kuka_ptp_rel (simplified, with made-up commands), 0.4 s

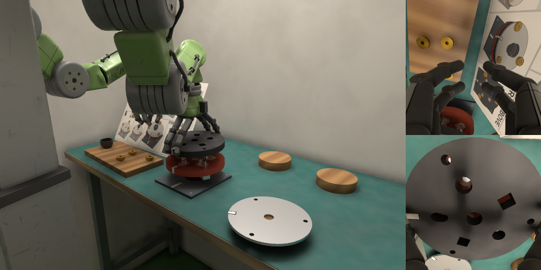R joints -24 -30 52 81 132 128 165, 382 -73 117, 4 -2 -100, 99 -12 4, 126, tips 19 -92 134, 18 96 132, -18 96 133, -18 -94 134. L joints -3 -8 35 83 56 -143 -121, 465 176 140, 0 0 -100, 100 0 0, 26, tips 18 21 147, 18 -21 147, -18 -20 147, -18 21 147. Torso joints 814. Base. Camera -304 -528 406, 81 50 -30, 52 -85 -2

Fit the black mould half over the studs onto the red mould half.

R: PTP_REL {A1 0.49, A2 0.83, A3 -1.15, A4 -0.46, A5 1.10, A6 -1.38, A7 0.22}
R: SET_thumb({thumb_x -0.8, thumb_y -2.2, thumb_z -1.2})
R: SET_index({index_x 0.0, index_y 4.2, index_z -2.1})
R: SET_middle({middle_x 0.0, middle_y 3.7, middle_z -2.1})
R: SET_ring({ring_x 0.0, ring_y -5.1, ring_z -2.4})
L: PTP_REL {A1 0.00, A2 0.08, A3 -0.04, A4 -0.07, A5 -0.02, A6 0.03, A7 -0.02}
L: GRIP(26.1)
